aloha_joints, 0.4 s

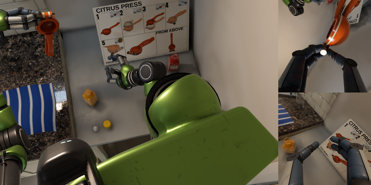R joints 29 -19 127 45 -95 14, 472 -274 255, 87 5 -49, 33 -80 50, 29, tips 0 -23 144, 12 23 146, -12 24 146. L joints -14 43 78 48 -79 -124, 655 -137 507, -32 -92 -24, 87 -18 -45, 5, tips 0 12 145, 12 -11 145, -12 -9 146. Torso joints 819. Base. Camera 8 -57 1347, 26 -20 -94, -61 -79 0
[-0.236, 0.748, 1.357, 0.830, -1.378, -2.156, 0.04, 0.000, 0.012, 0.145, 0.012, -0.011, 0.145, -0.012, -0.009, 0.146, 0.511, -0.337, 2.210, 0.794, -1.658, 0.244, 0.23, 0.000, -0.023, 0.144, 0.012, 0.023, 0.146, -0.012, 0.024, 0.146, 0.819, 0.000, 0.000, 0.000]

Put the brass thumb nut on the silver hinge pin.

[-0.235, 0.747, 1.359, 0.831, -1.379, -2.155, 0.00, 0.000, -0.008, 0.135, 0.012, 0.005, 0.137, -0.012, 0.007, 0.139, 0.745, -0.289, 2.055, 0.465, -1.891, -0.368, 0.25, 0.000, -0.025, 0.146, 0.012, 0.024, 0.147, -0.012, 0.024, 0.147, 0.819, 0.000, 0.000, 0.000]
